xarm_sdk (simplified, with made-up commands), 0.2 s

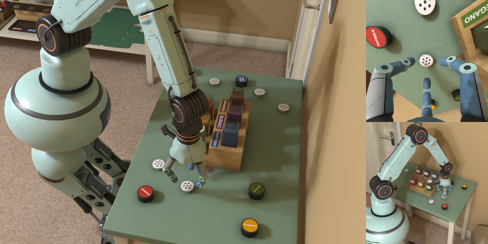R 332 -316 52, 0 0 -100, 97 25 0, 56, tips 0 -36 146, 31 18 146, -31 18 146. Base. Camera 318 -1093 954, 0 74 -67, 100 0 0
arm.set_servo_cartesian([331.9, -315.7, 52.4, 180.0, -0.3, 104.5])
arm.set_gripper_position(336)
arm.move_thumb(0.0, -36.3, 146.4)
arm.move_index(31.1, 18.0, 146.4)
arm.move_middle(-31.1, 18.1, 146.4)
base.move(0.0, 0.0, 0.0)

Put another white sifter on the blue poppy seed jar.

arm.set_servo_cartesian([330.9, -315.7, 32.4, 180.0, -0.2, 104.5])
arm.set_gripper_position(282)
arm.move_thumb(0.0, -31.3, 146.4)
arm.move_index(27.1, 16.0, 146.4)
arm.move_middle(-27.1, 16.1, 146.4)
